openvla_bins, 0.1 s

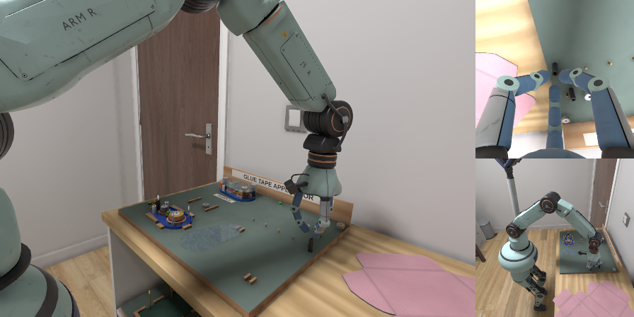R 173 160 579, -5 97 23, -8 -23 97, 16, tips 0 -16 146, 14 8 146, -13 8 146. Base. Camera 357, 4 -97 -23

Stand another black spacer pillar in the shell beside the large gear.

128 131 129 128 128 128 31 128 126 128 130 129 128 126 129 128 128 128 128
